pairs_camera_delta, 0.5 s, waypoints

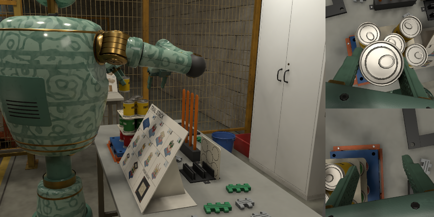R -34 -113 1573, -21 80 56, 88 -9 46, 66. L -184 -127 1498, 55 82 16, -7 24 -97, 52. Base. Camera 563, 1 -97 -23

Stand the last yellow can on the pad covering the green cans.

R: position x=+0 y=+0 z=+0 | L: position x=-1 y=+35 z=+8 rotation rx=+0.0 ry=+0.0 rz=-0.1 grip=-12 | base forward=+0 left=+0 turn_left=+0.0
